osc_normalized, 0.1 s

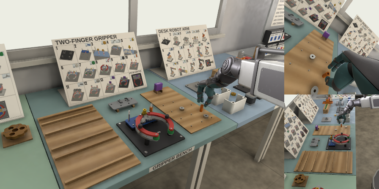R 638 -244 51, 0 0 -100, 98 -19 0, 23, tips 15 29 122, 24 67 123, 6 67 123, -9 32 78, -19 32 70. Base. Camera 83 401 510, 75 -45 -48, -49 -87 5

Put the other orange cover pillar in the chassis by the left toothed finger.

[0.001, -0.002, -0.045, 0.000, 0.000, 0.000, 0.49, 0.000, 0.000, 0.000, 0.000, 0.000, 0.000, 0.000, 0.000, 0.000, 0.000, 0.000, 0.000, 0.000, 0.000, 0.000, 0.000, 0.000, 0.000]
